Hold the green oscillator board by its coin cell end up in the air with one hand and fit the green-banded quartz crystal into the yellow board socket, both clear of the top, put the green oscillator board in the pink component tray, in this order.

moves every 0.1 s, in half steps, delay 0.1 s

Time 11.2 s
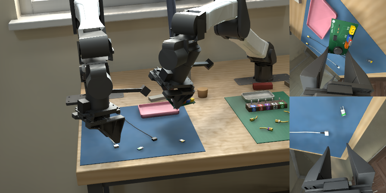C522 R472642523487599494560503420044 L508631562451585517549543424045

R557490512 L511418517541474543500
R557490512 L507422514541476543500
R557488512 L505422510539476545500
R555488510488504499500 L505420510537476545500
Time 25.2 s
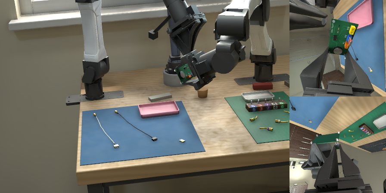C522 R527607576539580455555518581010 L514615564417548529537586466045

R533492480
hold
hold
hold
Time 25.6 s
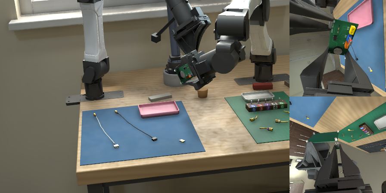C522 R529607574540579454553520582010 L514615564417548529537586466045

R523494486500498496500
R529498482504498496500
R530514478510498499500
R528530478514498503500
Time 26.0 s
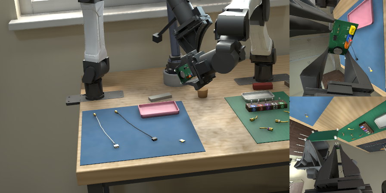C522 R531607573541579455554519582010 L514615564417548529537586466045

R524540476
R518542477
R517534481
R517524485504498498500
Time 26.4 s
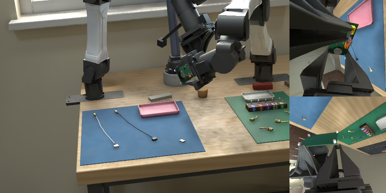C522 R533613571538583459554517583010 L514615564417548529537586466045

R515518485
R513518487
R511520489
hold
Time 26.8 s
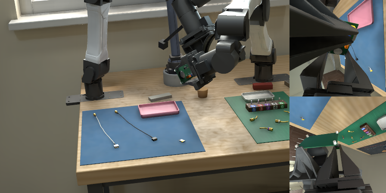C522 R534613569540582458554516583010 L514615564417548529537586466045

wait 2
R496528498504498506500
R490532501507498510500
R484536503509498511500
R478538506509498513500
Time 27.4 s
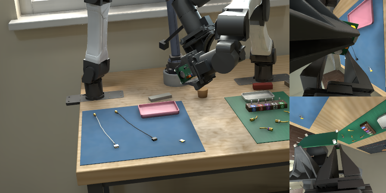C522 R534613569540581458554516583010 L514615564417548529537586466045

hold
R478536508509498513500
hold
hold
